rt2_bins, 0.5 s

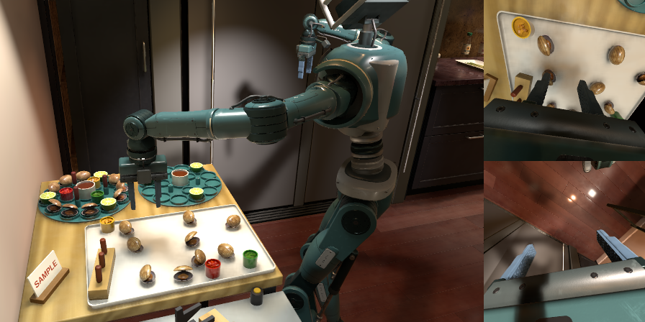R 324 -451 258, 0 0 -100, 0 100 0, 110. L 418 561 114, -1 0 -100, -78 -63 0, 50. Base. Camera -159 1307 671, 36 -83 -42, -91 -41 4

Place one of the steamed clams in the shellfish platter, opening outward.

0 128 128 128 128 128 128 0 72 205 120 127 128 126 140 128 128 128
